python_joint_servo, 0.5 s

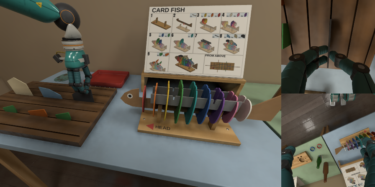R joints -17 146 61 98 -36 97 139, 316 -196 485, 0 0 -100, 0 100 0, 126, tips 0 -75 146, 12 74 147, -12 74 147. L joints 63 86 -77 97 -86 67 46, 399 438 59, -6 -3 -100, 93 37 -6, 0, tips 0 10 145, 12 -7 147, -12 -7 147. Torso joints 486. Base. Head 32 32. Camera 184 47 282, 72 44 -53, 52 -85 0
right.servo_j([-0.301, 2.555, 1.064, 1.704, -0.636, 1.696, 2.422])
right.gripper.move(0.126)
right.move_thumb(0.000, -0.075, 0.146)
right.move_index(0.012, 0.074, 0.147)
right.move_middle(-0.012, 0.074, 0.147)
left.servo_j([1.102, 1.496, -1.348, 1.694, -1.493, 1.171, 0.805])
left.gripper.move(0.000)
left.move_thumb(0.000, 0.010, 0.145)
left.move_index(0.012, -0.007, 0.147)
left.move_middle(-0.012, -0.007, 0.147)
torso.move(0.486)
base.move(0.000, 0.000, 0.000)
head.move(0.552, 0.560)

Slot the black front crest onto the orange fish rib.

left.servo_j([1.197, 1.588, -1.275, 1.760, -1.416, 1.324, 0.808])
left.move_thumb(0.000, -0.006, 0.138)
left.move_index(0.012, 0.005, 0.142)
left.move_middle(-0.012, 0.003, 0.142)
head.move(0.550, 0.558)
